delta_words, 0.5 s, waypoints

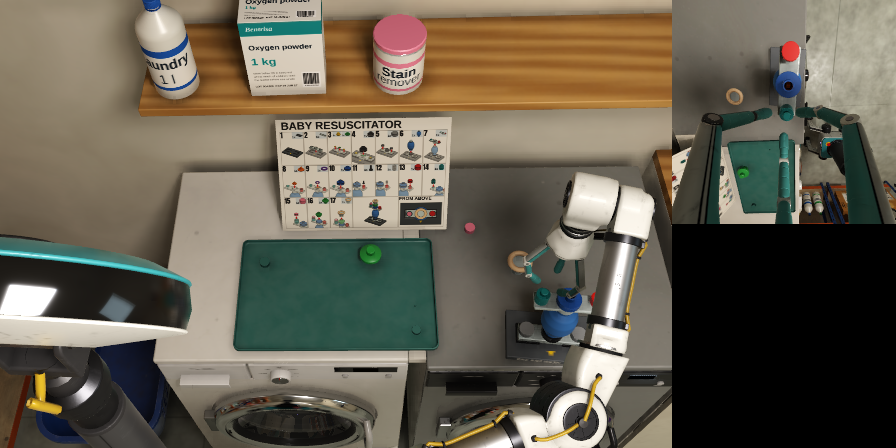R 384 1289 678, 0 100 0, -54 0 -84, 42, tips 0 -28 200, 24 13 200, -23 13 200. Base. Camera 1564, -3 84 54, 100 4 0

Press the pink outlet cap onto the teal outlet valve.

R right 12 down 8 away 1 tipleft 1 open 1t500500500i499500500m500500500 B545399498
